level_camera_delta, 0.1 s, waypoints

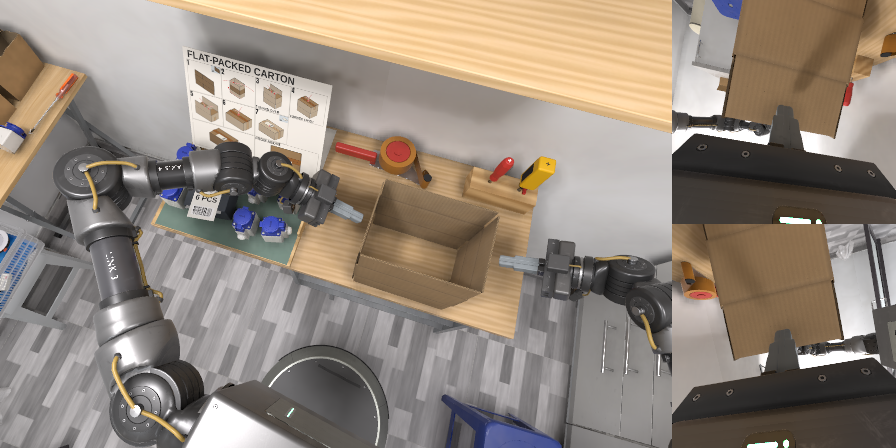R 366 775 189, -86 44 27, -30 0 -95, 0. L 50 777 291, 85 44 -28, 31 0 95, 0. Base. Camera 1046, 1 94 33, 100 -1 0

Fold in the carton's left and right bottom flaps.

R469499516494500483501 L529499497506500516500 B500500499
